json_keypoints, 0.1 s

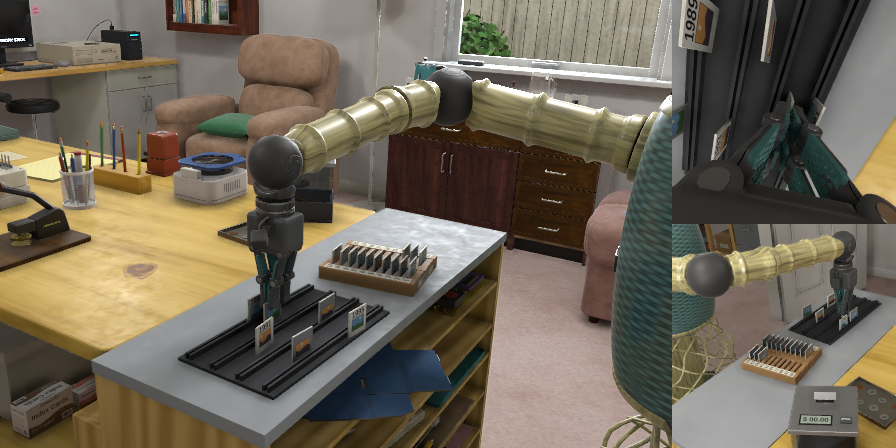R 703 231 58, 0 0 -100, 100 -7 0, 2. Camera 123 1116 550, 44 -84 -32, -88 -48 3
{"arm": {"points": [703.6, 230.8, 177.8, 692.3, 231.5, 57.8, 714.3, 230.1, 57.8]}}

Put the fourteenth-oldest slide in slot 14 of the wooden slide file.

{"arm": {"points": [703.0, 232.0, 179.6, 692.9, 232.6, 59.6, 712.8, 231.3, 59.6]}}
